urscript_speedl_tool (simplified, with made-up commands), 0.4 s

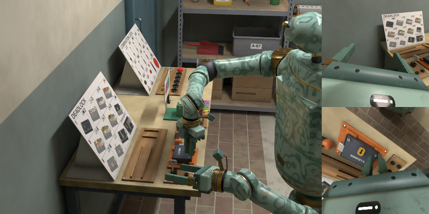R 104 910 1463, -2 100 2, 60 3 -80, 16. L 45 787 1145, -91 7 41, 41 30 86, 110. Base. Camera 966, 0 44 90, 100 1 0

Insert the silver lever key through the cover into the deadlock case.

right: speedl(in_tool([-0.042, 0.022, -0.048, 0.39, -0.22, -1.10]), a=5)
right: rq_move(194)
left: speedl(in_tool([0.000, 0.000, 0.000, 0.00, 0.00, 0.00]), a=5)
left: rq_move(0)
set_base([0.000, 0.000, 0.000])
